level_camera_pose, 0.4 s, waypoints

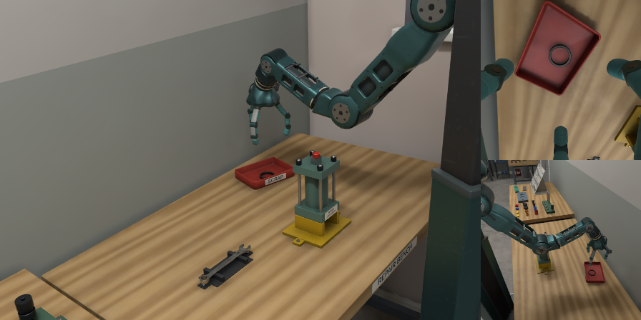R 34 571 1482, 0 100 1, 53 1 -85, 111, tips 0 -64 153, 55 32 153, -55 32 153. Base. Camera 729, -3 41 91, 100 7 0
R509643620500600501553501415111t500500500i500500500m500500500 B500500500

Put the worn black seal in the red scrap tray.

R509637620500600500552500415148t500480500i518510500m481510500
